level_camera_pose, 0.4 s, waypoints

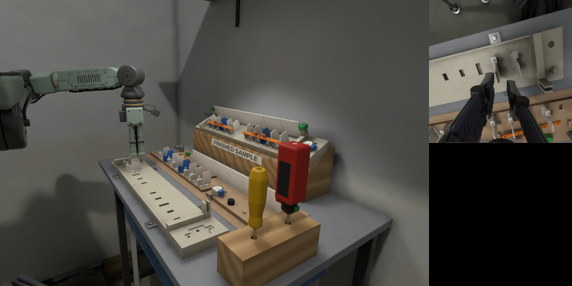R -264 251 843, 1 100 0, -33 0 94, 20. Base. Camera 339, 0 26 97, 100 -1 0
R434563461501600500467500594020 B500500500

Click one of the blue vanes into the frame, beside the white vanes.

R439562467500600500527500596020
